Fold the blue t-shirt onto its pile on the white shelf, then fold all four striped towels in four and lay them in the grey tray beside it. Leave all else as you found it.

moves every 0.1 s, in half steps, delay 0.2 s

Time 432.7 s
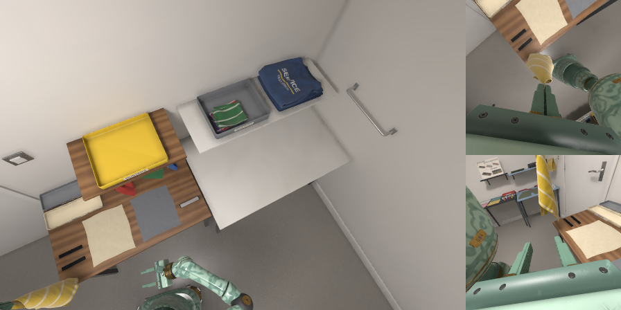C567 R419818227411537475473500596045e529799205 L315772210513599503593490463002e285743146

B501497500
B502493501
B502488502
B502484502
B502480502
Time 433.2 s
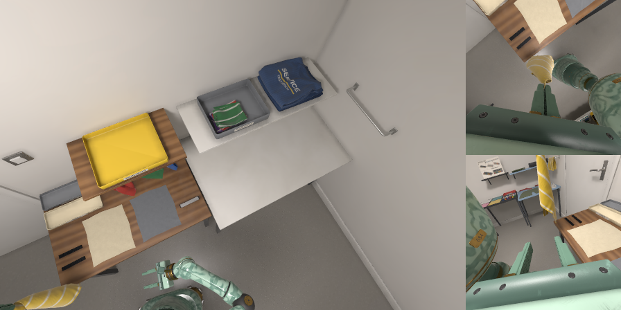C567 R420818227411537474472500596045e531799203 L317772210513599503593489464002e288743143

B503476502
B504473503
B505469503
B505465503
B505462504
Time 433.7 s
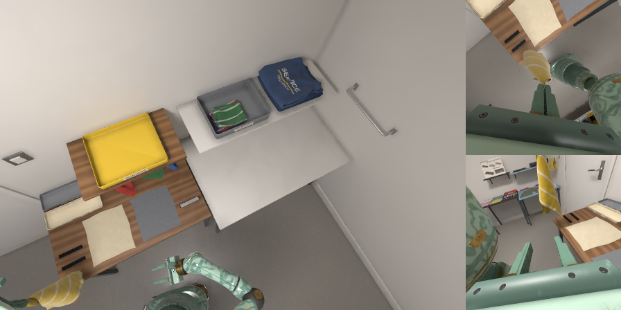C567 R431818232411537473471500596045e541799209 L328772214513599503593489465002e299743146

B506459505
B506456505
B507453505
B507449505
B508446505
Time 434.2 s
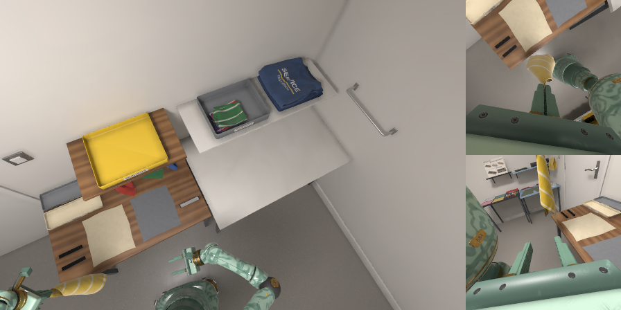C567 R450818241412537472470500595045e560799220 L347772221513599503594489466002e318743153

B508444505
B508443506
B509440507
B509439507
B509437506
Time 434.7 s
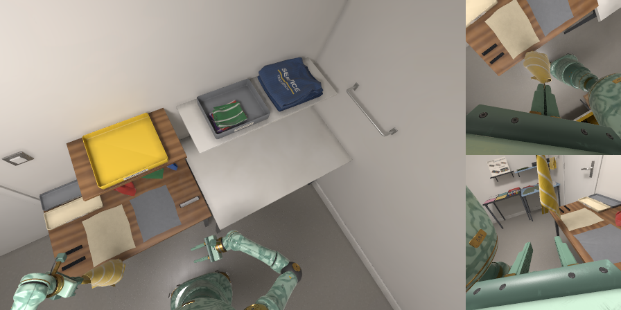C567 R476818254412537470468500595045e585799235 L373772233512599504594489468002e345743164

B509436506
B510434507
B510433507
B509435507
B509434507
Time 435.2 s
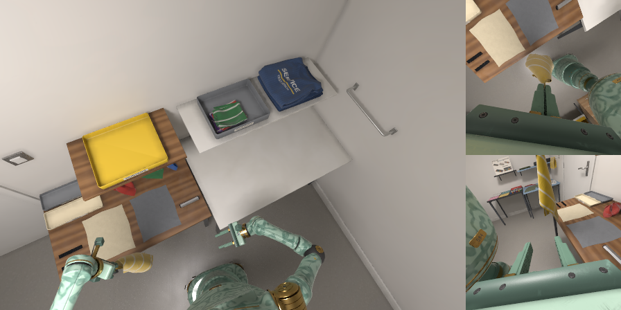C567 R505818270413537468465500594045e614799254 L403772246512599504595489471002e376743176

B510434507
B510433507
B510434507
B509436506
B509438506
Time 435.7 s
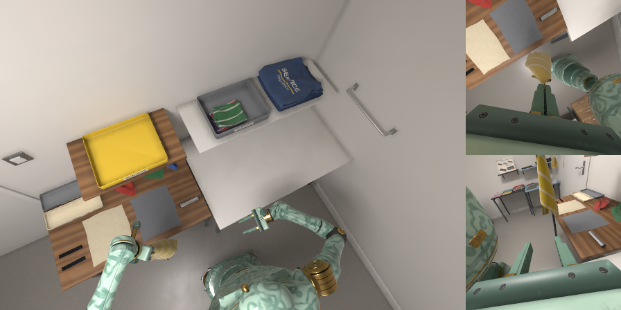C567 R534818288414537466463500593045e644799274 L433772261512599504596489473002e407743190

B509439506
B509440507
B508441506
B508444506
B508446505
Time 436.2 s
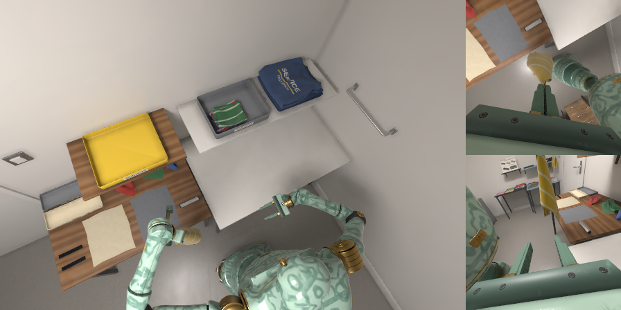C567 R561818305415537463461500592045e672799294 L461772275512599505596489476002e438743204

B507449505
B507451505
B507455505
B506458505
B505461504
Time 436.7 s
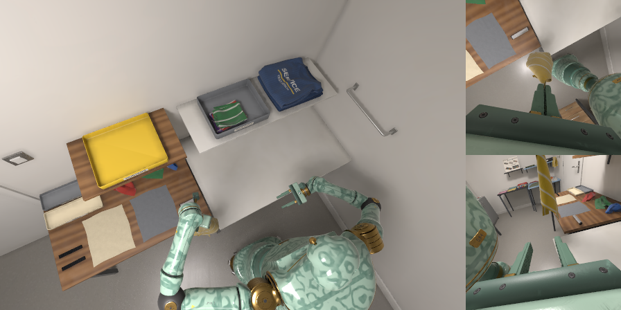C567 R584818320415537462459500591045e695799311 L484772288512599505597489477002e463743217

B505463504
B505467503
B504471503
B504475502
B503479502
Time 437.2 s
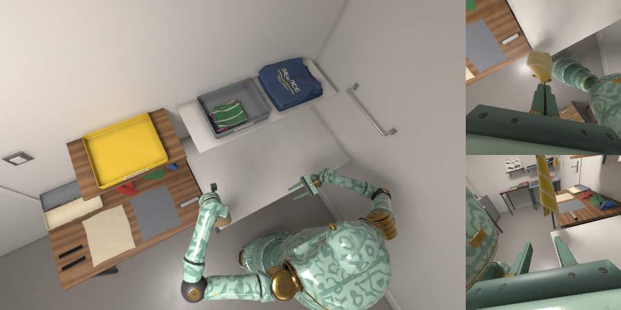C567 R600818330416537461457500591045e712799324 L501772298512599505597489479002e481743226

B502483502
B502486502
B502491501
B501495500
B502498502
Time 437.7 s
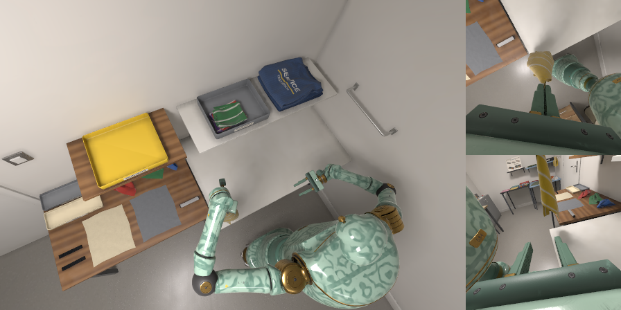C567 R608818336416537460457500590045e720799331 L508772302512599505597489480002e490743231

B507498509
B513497517
B517496522
B517495521
B512496515
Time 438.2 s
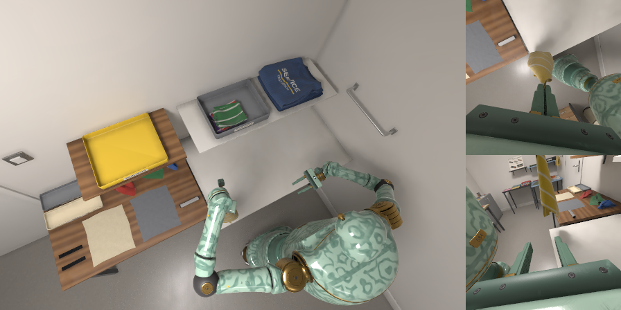C567 R604818339418537457454500589045e719799337 L506772302512599506598489483002e491743231

hold
hold
hold
hold
R499500503
